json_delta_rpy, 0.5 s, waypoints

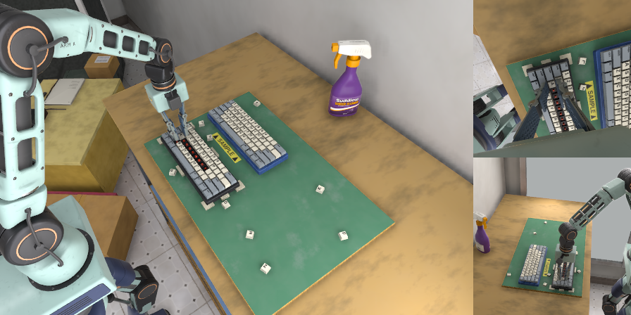R 441 206 1033, 1 1 -100, 100 -1 1, 21. Base. Camera 243 -511 1754, 30 56 -77, 83 -55 -8

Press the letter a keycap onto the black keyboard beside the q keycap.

{"arm": {"position": {"x": -0.2, "y": -0.1, "z": 3.5}, "grip": 0.16}, "base": {"forward": -0.1, "left": 0.0, "turn_left": 0.0}}
